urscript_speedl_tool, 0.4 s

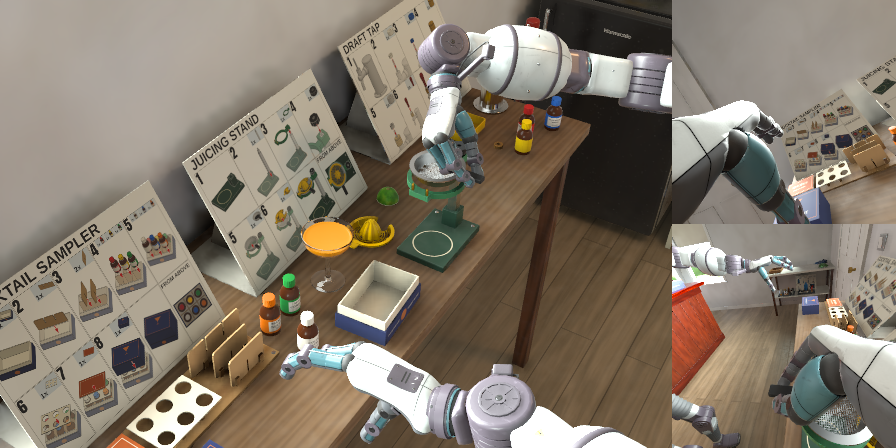R 252 944 1319, 49 78 -39, -65 3 -76, 4, tips 22 40 153, 25 72 155, 9 56 78. L -4 914 759, -58 77 27, 70 64 -32, 119, tips 21 14 152, 30 -130 154, 6 -130 154. Base. Camera 1163, 0 63 78, 100 0 0

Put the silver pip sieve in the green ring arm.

speedl(in_tool([-0.017, 0.000, 0.021, -0.02, 0.00, 0.00]), a=5) # right
rq_move(255) # right
set_thumb([0.000, 0.000, 0.000]) # right
set_index([0.000, 0.000, 0.000]) # right
set_middle([0.000, 0.000, 0.000]) # right
speedl(in_tool([0.000, 0.000, 0.000, 0.00, 0.00, 0.00]), a=5) # left
rq_move(0) # left
set_thumb([0.000, 0.000, 0.000]) # left
set_index([0.000, 0.000, 0.000]) # left
set_middle([0.000, 0.000, 0.000]) # left
set_base([0.000, 0.000, 0.000])
